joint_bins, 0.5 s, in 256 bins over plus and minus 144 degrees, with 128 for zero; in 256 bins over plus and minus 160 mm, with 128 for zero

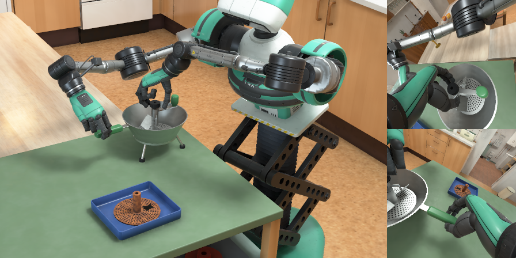R joints 84 32 -43 60 96 -102 -50, 599 -193 117, -26 5 -96, 17 99 0, 19, tips 14 28 124, 24 62 126, 6 62 126, -10 43 56, -22 42 51. L joints 126 15 -96 107 91 -52 33, 413 -160 161, -2 1 -100, -43 90 2, 42, tips 15 -18 124, 24 -75 125, 6 -76 126, -10 -40 64, -22 -40 57. Torso joints 139. Base. Camera 1641 1143 1034, -65 -60 -47, -69 72 3

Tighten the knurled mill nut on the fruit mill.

128 128 128 128 128 128 128 10 128 128 128 128 128 128 128 128 128 128 128 128 128 128 128 137 114 126 125 123 103 186 86 128 125 128 128 132 128 128 133 128 128 128 129 129 129 130 128 128 128 128
